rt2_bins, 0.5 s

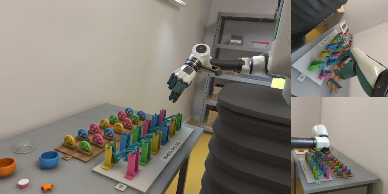R 358 -275 136, 38 12 -92, -10 99 9, 21, tips 15 29 125, 23 65 125, 6 65 126, -10 40 66, -22 39 59. Base. Camera 103 547 359, 41 -87 -26, -89 -44 10

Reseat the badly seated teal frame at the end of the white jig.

0 126 130 130 127 127 128 199 128 128 128 128 128 128 128 128 128 128 128 128 128 128 128 133 215 127
